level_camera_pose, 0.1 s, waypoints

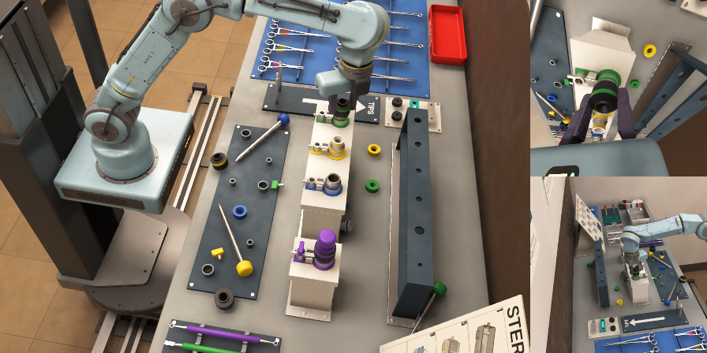R 181 754 815, 1 100 -2, 96 0 28, 35. Base. Camera 917, 0 77 63, 100 0 0
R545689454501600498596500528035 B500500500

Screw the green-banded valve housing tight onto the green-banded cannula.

R545689452500600498598499479000
